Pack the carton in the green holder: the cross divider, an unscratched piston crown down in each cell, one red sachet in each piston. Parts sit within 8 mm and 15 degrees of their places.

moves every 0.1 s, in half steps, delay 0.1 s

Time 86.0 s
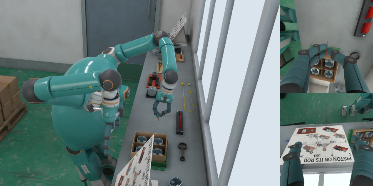C529 R480657452499600500514500599126t500425646i512574647m488574647e412622471 L536706565483598503598517488000t500509645i512494646m488494646e538622636

L432500415498500502500e479502422
L436504420
L441508425
L453508440498500502500
L468510458
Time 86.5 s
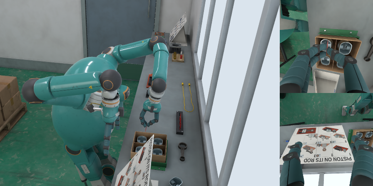C529 R480657452499600500514500599126t500425646i512574647m488574647e412622471 L518707544482598503597519488000t500509645i512494646m488494646e532623614

L483510476
hold
hold
hold
hold
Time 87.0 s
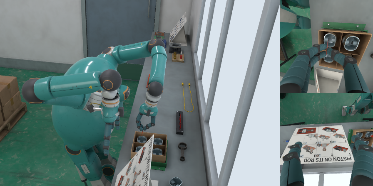C529 R480657452499600500514500599126t500425646i512574647m488574647e412622471 L515708540481598503597519488000t500509645i512494646m488494646e530625608

L502520502
L506540501
L504552501
L504554499
L500546500
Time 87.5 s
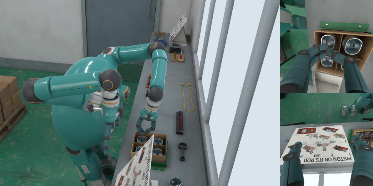C529 R480657452499600500514500599126t500425646i512574647m488574647e412622471 L516717540481598503597520488000t500509645i512494646m488494646e531629607

L500534500
L500524502
L500518500
L500510500
L500504500
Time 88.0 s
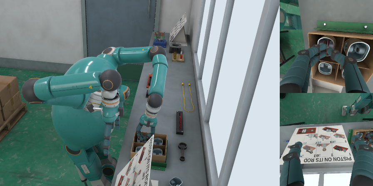C529 R480657452499600500514500599126t500425646i512574647m488574647e412622471 L516725540481598502597520488000t500509645i512494646m488494646e532634605

hold
hold
Lt500496499i500503499m500503499
Lt500501500i500501500m500501500
Lt500501500i500498500m500498500
Lt500502500i500498500m500498500
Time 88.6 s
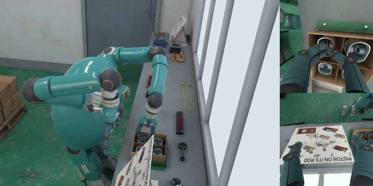C529 R480657452499600500514500599126t500425646i512574647m488574647e412622471 L516725540481598502597519488000t500510645i512493646m488493647e532634605

hold
hold
L500494500i500498500m500498500
L500484500
L507470507m500498500
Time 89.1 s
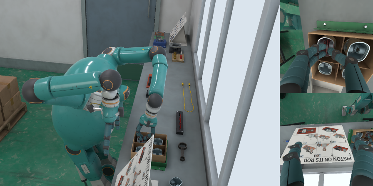C529 R480657452499600500514500599126t500425646i512574647m488574647e412622471 L516724540481598502597519488003t500511645i512491646m488491646e532634605

L517456518i500499500
L532452538500500498500i500499500
L549462562t500501500
L563478574500500498500
L568492580
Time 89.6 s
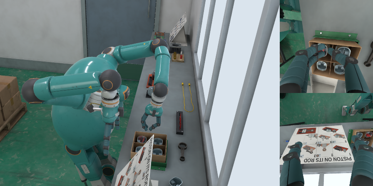C529 R480657452499600500514500599126t500425646i512574647m488574647e412622471 L524714550482598502598518488005t500512645i512489646m488489646e534627615

L568498580502500498500
L568500580
L568500580500502498500
L570500581500502498500
L568500581502500498500e503496564
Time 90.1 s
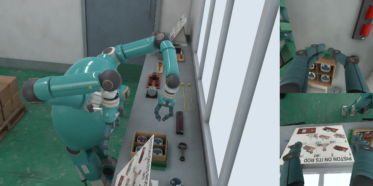C529 R480657452499600500514500599126t500425646i512574647m488574647e412622471 L543713571484599502598516487006t500512645i512489646m488489646e540626636

L568500580501500496500
L567500578
L568504580500500498500
L565508576500500498500
L558514569
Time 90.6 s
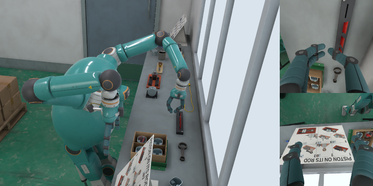C529 R480657452499600500514500599126t500425646i512574647m488574647e412622471 L562714593486599502598514487006t500512645i512489646m488489646e541627654

L546516552500500498500
L529518534
L517514520502500498500
hold
hold
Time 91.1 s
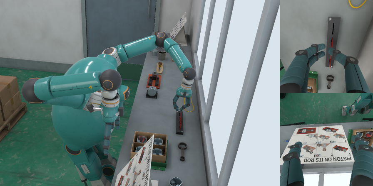C529 R480657452499600500514500599126t500425646i512574647m488574647e412622471 L572718604488599502598513487006t500512645i512489646m488489646e541631661

hold
hold
L510512497t500503500i500496500m500496500
L520524495
L518532498498500500500
L510532499
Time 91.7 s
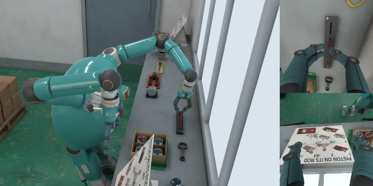C529 R480657452499600500514500599126t500425646i512574647m488574647e412622471 L574721603488599502598513487011t500515645i512486646m488486646e542633660

L504526499
L502520500
L500512500
L500504500
hold
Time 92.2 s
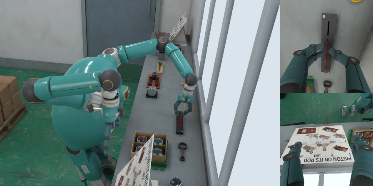C529 R480657452499600500514500599126t500425646i512574647m488574647e412622471 L575727603488599501598512487013t500515645i512485646m488485647e544637659

hold
Lt500497500i500504500m500504500
Lt500496500m500505500
Lt500496500i500505500m500505500
Lt500496500i500505500m500505500
Lt500496500i500505500m500505500
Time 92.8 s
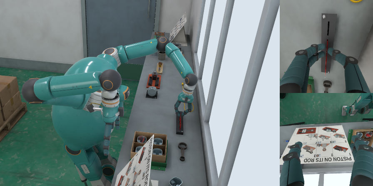C529 R480657452499600500514500599126t500425646i512574647m488574647e412622471 L575726603488599501598512487004t500511645i512490646m488490647e544637659

Lt500496500i500505500m500505500
L500496500t500501500i500501500m500501500
L500478500t500497498i500502498m500502498
L500456498t500493496i500504497m500505497
L495428491t500491496i500505497m500506497e486458498
